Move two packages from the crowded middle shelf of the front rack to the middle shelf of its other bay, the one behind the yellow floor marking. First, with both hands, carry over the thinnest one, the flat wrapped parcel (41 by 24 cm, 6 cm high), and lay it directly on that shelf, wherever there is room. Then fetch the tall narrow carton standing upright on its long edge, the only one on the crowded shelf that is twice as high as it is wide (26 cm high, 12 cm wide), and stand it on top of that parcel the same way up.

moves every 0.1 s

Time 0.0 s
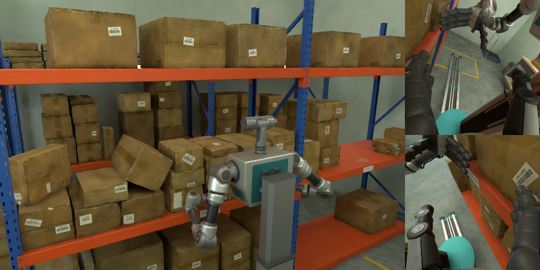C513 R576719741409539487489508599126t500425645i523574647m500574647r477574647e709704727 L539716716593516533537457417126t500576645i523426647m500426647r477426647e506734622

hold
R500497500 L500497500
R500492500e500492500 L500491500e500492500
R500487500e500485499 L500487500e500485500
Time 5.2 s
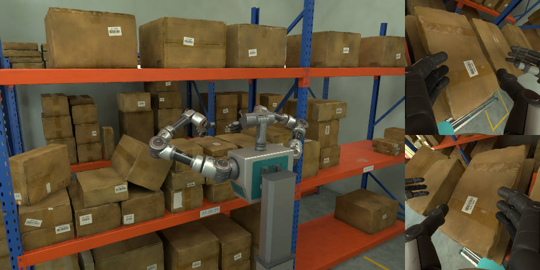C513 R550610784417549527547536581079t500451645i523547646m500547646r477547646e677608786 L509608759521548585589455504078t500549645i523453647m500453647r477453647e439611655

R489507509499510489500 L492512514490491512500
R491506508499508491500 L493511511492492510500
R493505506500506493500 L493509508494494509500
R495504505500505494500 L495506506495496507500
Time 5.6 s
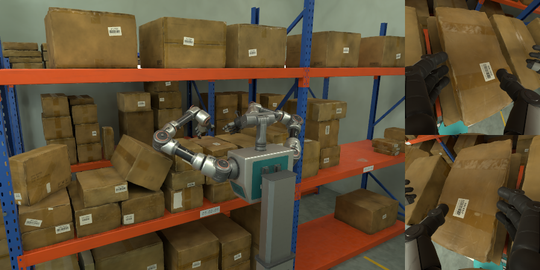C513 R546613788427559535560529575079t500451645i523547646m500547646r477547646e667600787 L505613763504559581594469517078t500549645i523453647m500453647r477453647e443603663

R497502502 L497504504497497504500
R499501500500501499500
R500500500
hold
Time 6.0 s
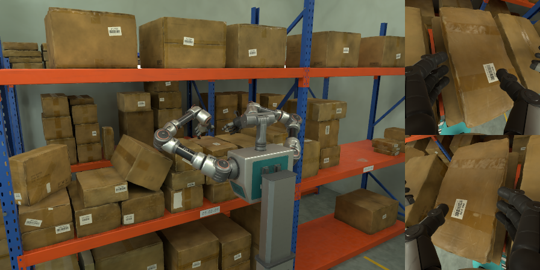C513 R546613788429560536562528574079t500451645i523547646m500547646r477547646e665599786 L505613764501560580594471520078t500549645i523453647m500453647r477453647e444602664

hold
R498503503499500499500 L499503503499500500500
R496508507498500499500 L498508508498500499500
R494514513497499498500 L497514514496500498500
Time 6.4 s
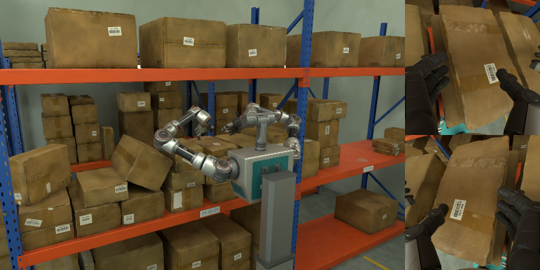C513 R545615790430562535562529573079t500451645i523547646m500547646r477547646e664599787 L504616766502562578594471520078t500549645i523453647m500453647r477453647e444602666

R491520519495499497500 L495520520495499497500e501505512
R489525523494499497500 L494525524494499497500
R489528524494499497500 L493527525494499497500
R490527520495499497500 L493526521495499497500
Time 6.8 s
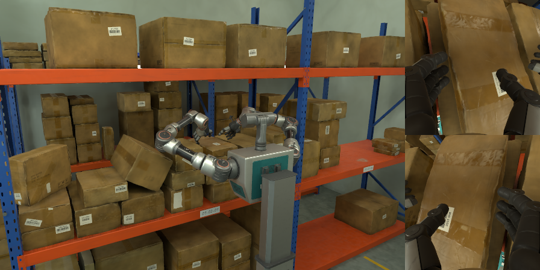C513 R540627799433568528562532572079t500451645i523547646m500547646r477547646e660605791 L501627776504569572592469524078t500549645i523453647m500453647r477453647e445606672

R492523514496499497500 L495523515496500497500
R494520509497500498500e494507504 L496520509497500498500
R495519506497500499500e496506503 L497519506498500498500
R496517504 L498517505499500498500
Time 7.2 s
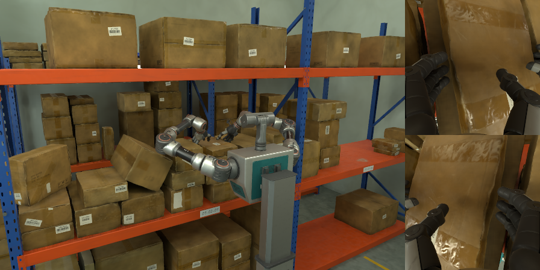C513 R537636803434572524562534570079t500451645i523547646m500547646r477547646e657609793 L500636780507572569591466526078t500549645i523453647m500453647r477453647e445611676

R497514504498500500500 L498514505499500499500
R498509502498499501500 L500508504500501498500
R498504500498498502500 L503503503501503497500
R497501499498498503500r500502500 L506500503501503497500
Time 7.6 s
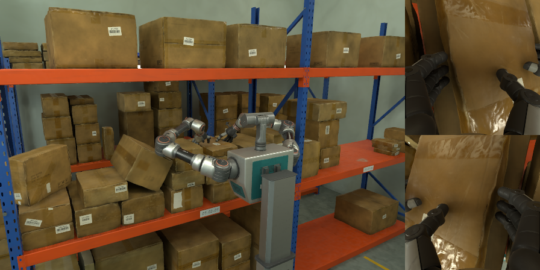C513 R536638803433571521561536571079t500451645i523547646m500547646r477547647e657612794 L500639781511571569590463523079t500549645i523453647m500453647r477453647e444614677

R495500497r500502500 L508499504
R495500496499499502500r500501500 L508499504501501499500
R494500497 L507500504
R495501498i500496501m500496501 Li500505500m500505500r500505500
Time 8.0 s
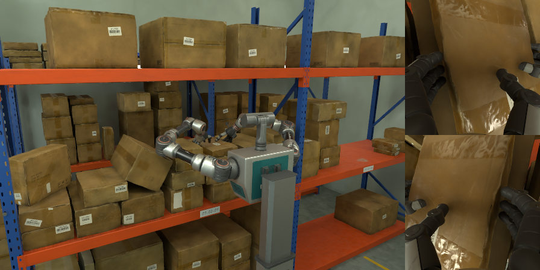C513 R535638803432570520560538570084t500451645i523552646m500553646r477553646e656612794 L502638782512571570590463523085t500549645i523447646m500447646r477447646e444614678

R496501498i500494501m500494501r500495501 L504501504i500507500m500507500r500507500
R497500498i500493501m500492501r500493501 L504499503i500509500m500509500r500508500
R497497498i500491501m500491501r500492501 L504496503i500510501r500509501
R497493498i500490501m500490501r500491501 L504492502i500510501m500510501r500510501
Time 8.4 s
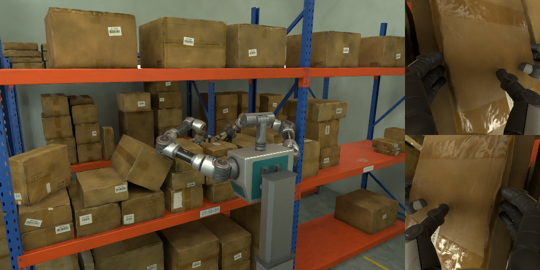C513 R535638803432571521560538570084t500451645i523553646m500553646r477553646e656612794 L502638782512571569590463523084t500549645i523447646m500447646r477447646e444614678

R497489498i500489501m500489501r500490501 L504488502i500511501m500511501r500511501
R497483496m500488501r500489501 L504483501501501500500i500512500m500512500r500512500
R498479495i500487500m500487500r500488500 L505480499i500513500m500513500r500513500
R498479494i500486500m500486500r500487500 L506480498i500514500m500514500r500514500e504489501
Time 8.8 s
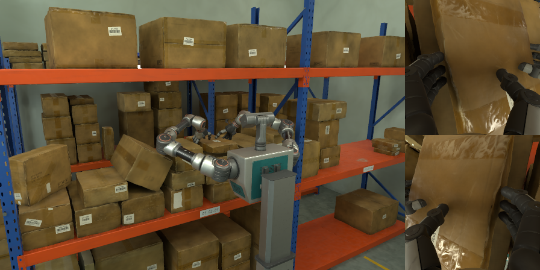C513 R535632804432571520561538570083t500451645i523552647m500552647r477552646e655610794 L502632783511571569590463524082t500549645i523449646m500449646r477449646e445612679

R497481494i500486500m500486500r500486500 L506481499r500514500
R496484495i500486500m500486500 L505484501i500514500m500514500r500514500
R496487496i500485500m500485500r500486500 L505489502i500514500m500514500r500514500
R496491496m500485500r500485501 L506492502i500514500m500515500r500515500
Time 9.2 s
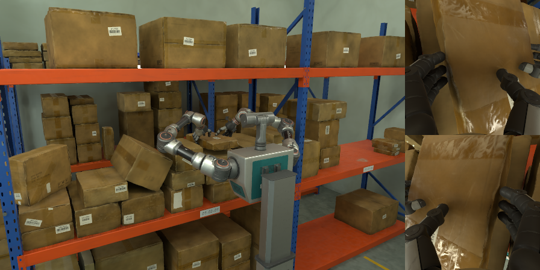C513 R535627804433571520561538570082t500451645i523551646m500551646r477551646e654608793 L501627782511571569590463524082t500549645i523450646m500450646r477450646e446609679

Ri500485500m500485500 Li500515500
Ri500485500m500484500r500485500 Lm500515500r500515500
Ri500484500r500485500 Li500515500
R496496493r500484500 Lm500515500r500515500
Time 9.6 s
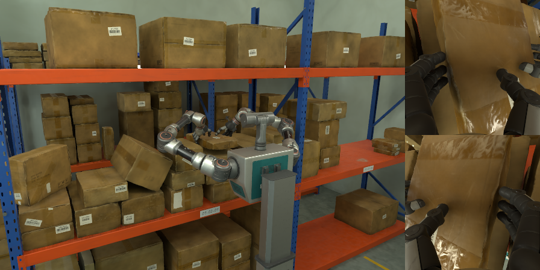C513 R535627804433571520561538570081t500451645i523549647m500549647r477550647e654608793 L501627782511571569590463524081t500549645i523451646m500451646r477451646e446608679

Ri500484499m500484499 Li500515500r500516500
Rm500484499 Lm500516500
R497494493i500484499m500484499r500484499 L508495500i500516499
R500490492m500484499 L512490499r500516500
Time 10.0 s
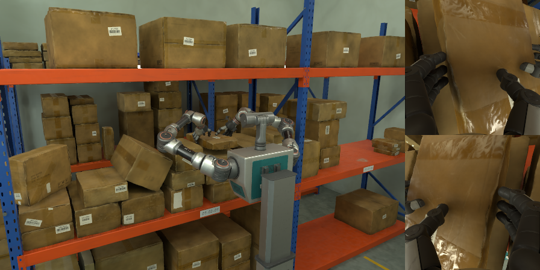C513 R535627804433571521561538570080t500451645i523548646m500548646r477548647e654608793 L501626782511571569590463524080t500549645i523452647m500452646r477451646e447608679

R506484490500497501500 L519485497502501499500
R513480489 L527481495r500516500
R521477488500496502500 L535477493501500499500i500515500m500516500
R529474486500495502500 L543474492
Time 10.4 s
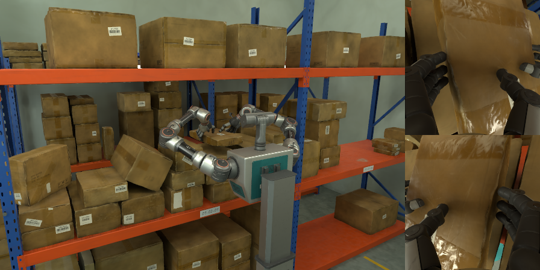C513 R544619802433571519560537571079t500451645i523548646m500548646r477548646e660607792 L510619780509572569589463526080t500549645i523452646m500452647r477452647e450603681

R535472486500495502500m500485500e528497490 L549473491502500500500
R537472485500495502500 L552473489502499500500
R538472483 L553473488502499499500
R538473483500496501500 L553474487502499499500e531469512
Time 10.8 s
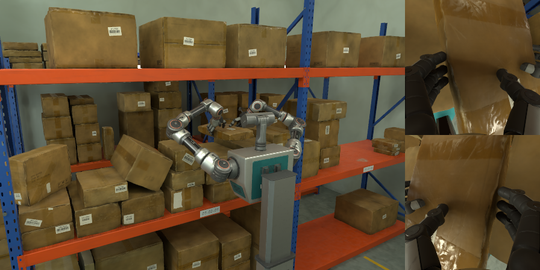C513 R562608798432571517557537573080t500451645i523548646m500548646r477548646e673606787 L529608775506571570588463530080t500549645i523452647m500452647r477452647e460591686

R537475483501495500500r500485500 L553475487501499499500r500517500e534469510
R537476483501495500500 L553476488501499499500
R537477483501496499500 L553477488502499499500
R538477483501496499500i500485500m500484500 L554478487502499499500i500516499
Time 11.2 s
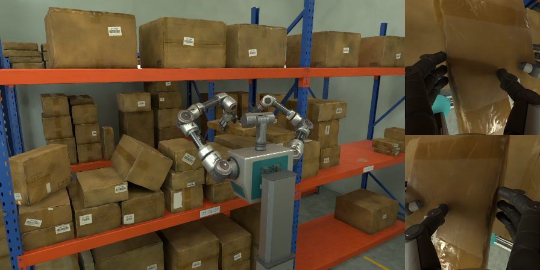C513 R580599794433573516556535575080t500451645i523548646m500548646r477548646e684607782 L549599769502572570587464534080t500549645i523452647m500452647r477452647e475578689

R538478482501495500500r500484500 L553478486502498499500
R538479481501495500500 L553479485502498499500m500517499
R538480481501496500500 L554480485502498499500r500517499
R538482480501495499500i500484500e518501487 L553481485502498499500
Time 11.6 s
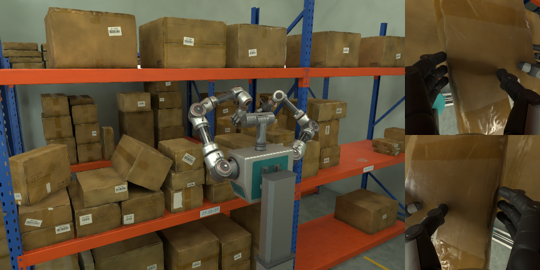C513 R596592789433573515554533578081t500450645i523548646m500549647r477549647e693609777 L567592763499572570585464539080t500549645i523452647m500452647r477452647e493568691

R537484479501495499500 L553483484502498499500
R536486478502495499500m500483499r500482499 L553486482502497499500
R535489477502495499500i500489500m500489500r500489500 L552489481502497498500r500518499
R533493476502494498500t500505500i500495500m500495500r500495500 L549491480502497499500
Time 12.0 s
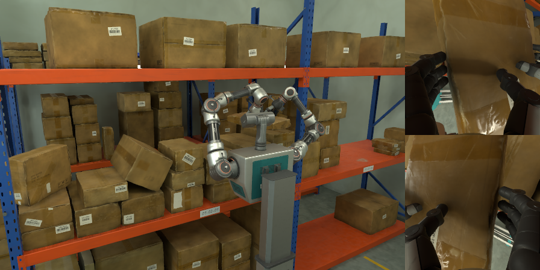C513 R616586782434574512550531581083t500450645i523550647m500550647r477551647e701612772 L590586754493571570581464545080t500549645i523452646m500452647r477452647e513561690

R527498476502494498500t500509500 L543496480502497499500
R520503478502494499500t500513500i500491500m500491500r500490500 L534501481502497499500
R511506481502494499500t500513500i500487500m500487500 L524505483502497499500m500517499
R503507484 L514505488501498499500
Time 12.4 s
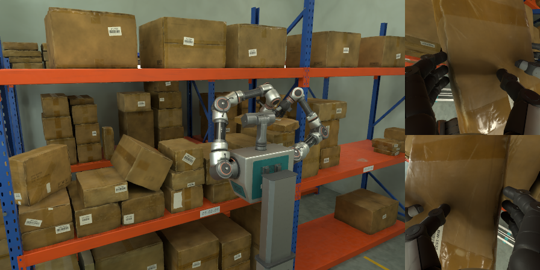C513 R626588775433574508544530585084t500454645i523555646m500556646r477557646e706616768 L603588745489571570578463550079t500549645i523453646m500453647r477453647e527558687

R499506488501497499500 L507504494501499499500
L503501498r500516498
R496501495
Li500514500m500515499
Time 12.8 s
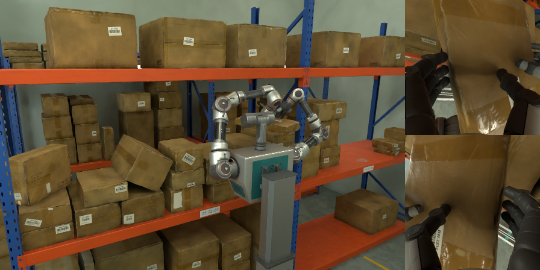C513 R626589774433574506542531585084t500455645i523556646m500556646r477557646e707618767 L603589744488571569577463551078t500549645i523454646m500454647r477454647e529557686

hold
Li500513500m500514499r500514499 B500498497
L503497502 B500491489
B500480475
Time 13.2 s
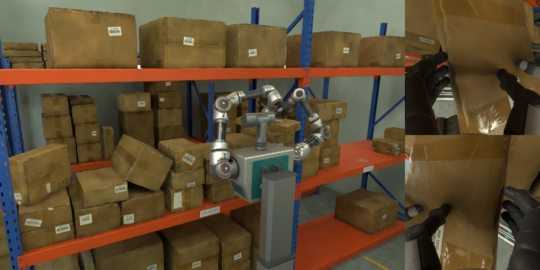C513 R629589773434574508544531584084t500455645i523556646m500556646r477557646e710618767 L605589744490571570578462549078t500549645i523454647m500454647r477454647e531557687

Li500513500m500513499 B501469461
Li500512500r500513499 B502459449
B503451440
B506445433
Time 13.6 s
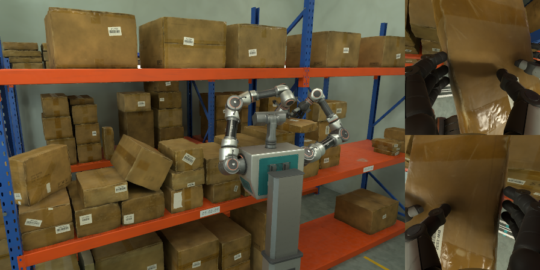C513 R665589776436574518557531576084t500455645i523556646m500556646r477557646e739618757 L637589751501571570586463536078t500549645i523453647m500453647r477454646e550557704

Lm500513499r500513499 B510442428
Li500512500 B513442426
B515443428
Lm500512499r500512500 B518447432
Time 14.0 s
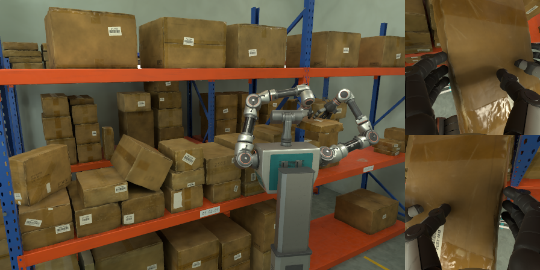C513 R710589774441574532573531561084t500455645i523556646m500556646r477557646e778618739 L677589756517571568591463516079t500549645i523453647m500453647r477453646e582557729

B519454438
Li500512500 B517462446
B515471458
R488497495502499497500 B512480471
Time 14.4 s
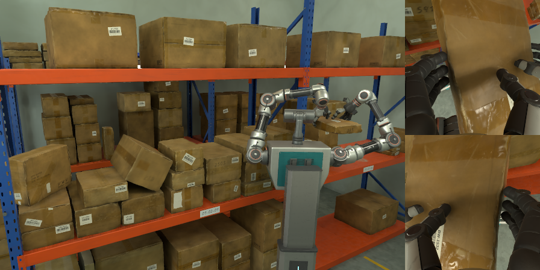C513 R740590771446574541581532549084t500455645i523556646m500556646r477557646e802618723 L704589757526571565593463502079t500549645i523453647m500453646r477453647e607557746

B506490485
Li500512499 B502496495
Lr500512499 B502496500
B506491501
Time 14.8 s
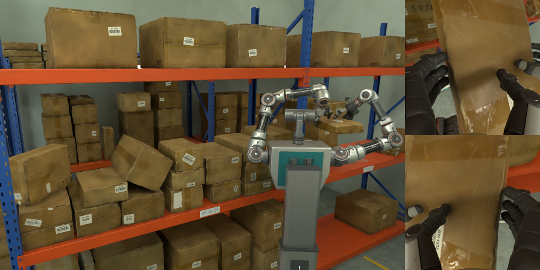C513 R740589770448574542582530548084t500455645i523556646m500556646r477557646e806618721 L705589757528571565593462501079t500549645i523452647m500452646r477452647e612557749

B510485501
B514479500
B517474499
B519470499
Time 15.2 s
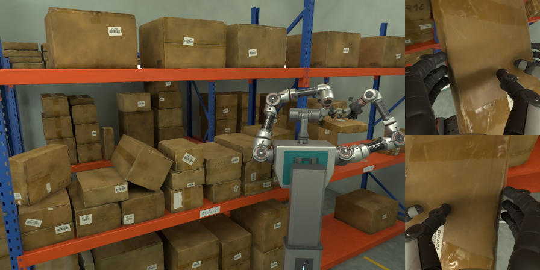C513 R752589776448574542582531548084t500455645i523556646m500556646r477557646e814617726 L716589763528571565593463501079t500549645i523452646m500452646r477452647e621557754

Lm500513500 B522466500
B525462500
B528458500
B530454500
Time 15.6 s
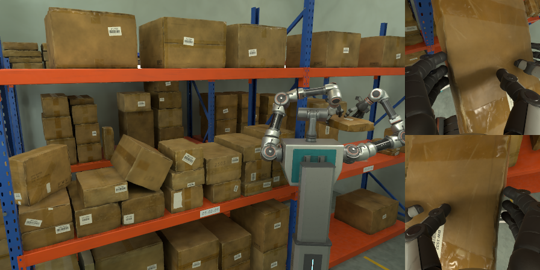C513 R766589784448574542582530548084t500455645i523556646m500556646r477557646e831617736 L730589771528571565593462501079t500549645i523452646m500452646r477452646e638557764

B532451500
B534448500
B535445500
Li500513500 B537444500
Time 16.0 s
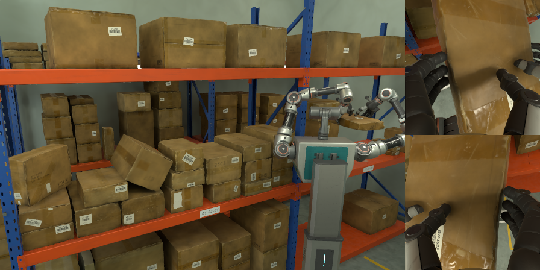C513 R794589800448574542582531548084t500455645i523556646m500556646r477557646e855617749 L758589787528571565593463501079t500549645i523452646m500452647r477452646e661557777

B538442500
B538440500
B540440500
B540439500
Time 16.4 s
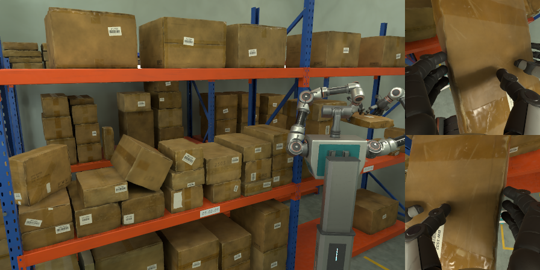C513 R820589816448574542582530548084t500455645i523556646m500556646r477557646e882617765 L785589803528571565593463501079t500549645i523452646m500452647r477452646e688557793

B539438500
B540439500
B540440500
Li500514500r500513500 B538441500
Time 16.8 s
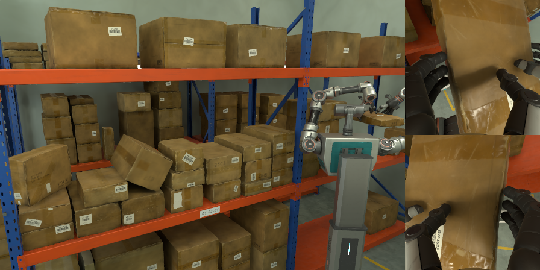C513 R849589832448574542582531548084t500455645i523556646m500556646r477557646e910617781 L813589819528571565593463501079t500549645i523452647m500452647r477452646e716557809

B537443500
B536445500
B534448500
B532451500
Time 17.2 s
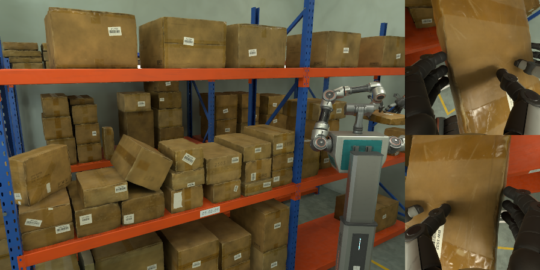C513 R873589846448574542582531548084t500455645i523556646m500556646r477557646e935617795 L838589833528571565593463501079t500549645i523452647m500452647r477452647e741557823

B530453500
B528457500
Lm500514500 B526461500
B523465500
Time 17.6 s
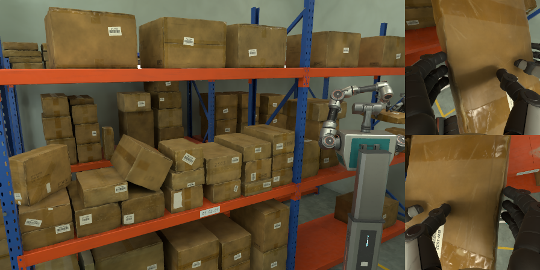C513 R892589857448574542582531548084t500455645i523556646m500556646r477557646e954617806 L857589844528571565593463501079t500549645i523452647m500452647r477452647e761557835

B520469500
B517474500
Lr500513499 B514479500
B510484500
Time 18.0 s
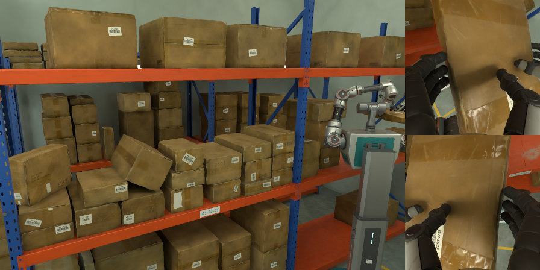C513 R904589864448574542582531548084t500455645i523556646m500556646r477557646e967617813 L868589851528571565593463501079t500549645i523452647m500452647r477453647e773557842

Li500514499 B507489500
B504494500
B502496502
Lm500513499 B504493508
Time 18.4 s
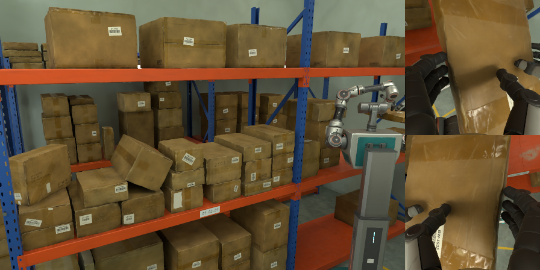C513 R906589865447574542582531549084t500455645i523556646m500556646r477557646e970618816 L870589852528571565593463501079t500549645i523453647m500453647r477453647e777557844

B510486517
Lr500512499 B516476527
B520467536
B523459543
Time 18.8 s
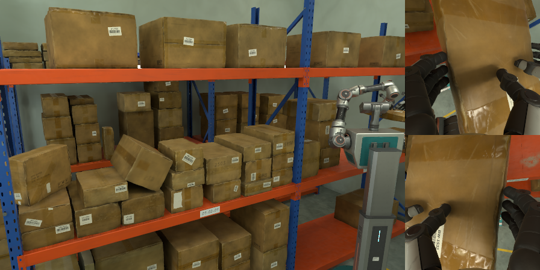C513 R909589879444574537577530556084t500455645i523556646m500556646r477557646e977617833 L874589863522571567592462509079t500549645i523453646m500453647r477453646e782557846

B526453550
Lr500512500 B527447555
B526442559
B525439561
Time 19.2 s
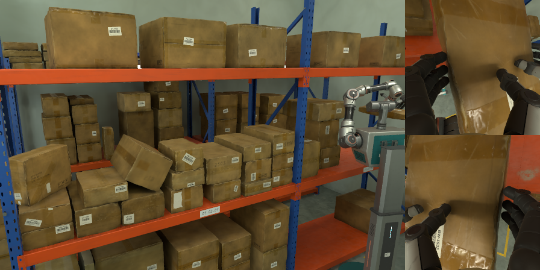C513 R917589906439574527566530568084t500455645i523556646m500556646r477557646e991618870 L886589884510571570589463525079t500549645i523453646m500453647r477453647e796557851

B522437562
Li500513500 B518437561
B515439559
B512442555
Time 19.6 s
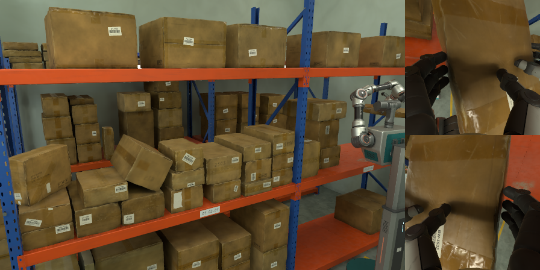C513 R923589932435574515553531579084t500455645i523556646m500556646r477557646e999618910 L897589905497571570583463541079t500549645i523452647m500453647r477453647e813557856

Lr500512500 B508448549
B504455543
B502464535
B502475527
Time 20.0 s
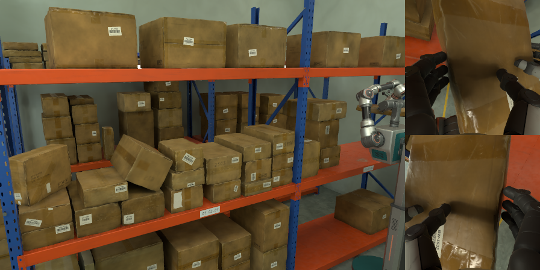C513 R925589946433574507543531585084t500455645i523556646m500556646r477557646e999618937 L903589916488571569578463551079t500549645i523452647m500452646r477452647e827557858

B500490518
hold
hold
hold
